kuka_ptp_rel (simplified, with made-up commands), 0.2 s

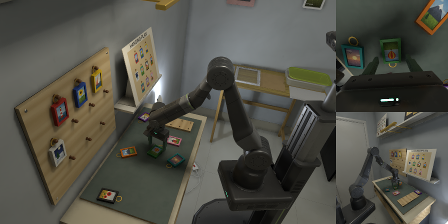R joints 15 39 91 0 50 -69, 503 -186 50, 0 0 -100, 80 -60 0, 77. Torso joints 419. Base. Camera 574 741 953, -10 -80 -59, -100 8 6

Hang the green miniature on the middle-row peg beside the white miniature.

PTP_REL {A1 0.12, A2 0.33, A3 -0.06, A4 0.08, A5 -0.06, A6 -0.22}
